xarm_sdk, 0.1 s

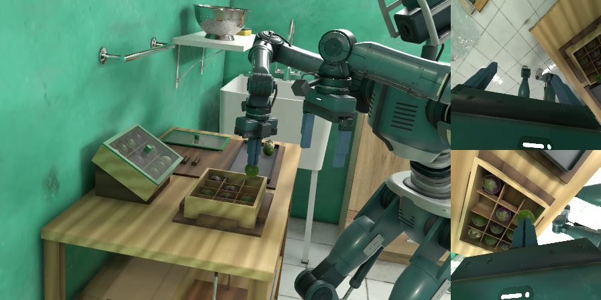R 436 -143 883, -1 -1 -100, -98 -19 1, 2. L 476 223 1030, 0 0 -100, 0 -100 0, 110. Base. Camera 1053 1034 1318, -39 -87 -30, -92 38 9
right.set_servo_cartesian([436.2, -143.1, 883.3, 179.2, -0.1, -79.2])
right.set_gripper_position(16)
left.set_servo_cartesian([476.3, 222.9, 1030.3, -180.0, -0.1, 0.0])
left.set_gripper_position(850)
base.move(0.0, 0.0, 0.0)

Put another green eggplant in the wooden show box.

right.set_servo_cartesian([454.1, -107.0, 867.3, 179.6, 0.1, -79.2])
right.set_gripper_position(0)
left.set_servo_cartesian([476.2, 223.0, 1030.1, -180.0, 0.0, 0.0])
